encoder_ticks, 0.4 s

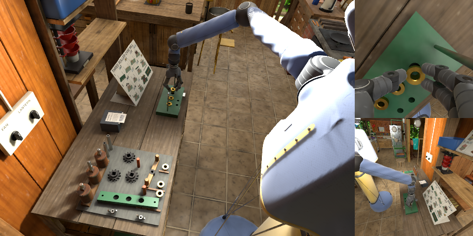R joints 94 59 -126 78 -60 10 -116, 746 -660 79, -3 2 -100, -69 -72 1, 25, tips 0 -24 176, 15 22 177, -15 24 178. Torso joints 902. Base. Camera 396 560 1116, 16 -67 -73, -95 -31 7
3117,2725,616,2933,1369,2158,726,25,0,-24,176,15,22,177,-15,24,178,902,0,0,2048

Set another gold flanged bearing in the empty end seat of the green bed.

3110,2722,614,2930,1378,2154,727,10,0,-4,168,15,8,172,-15,7,172,903,0,0,2048
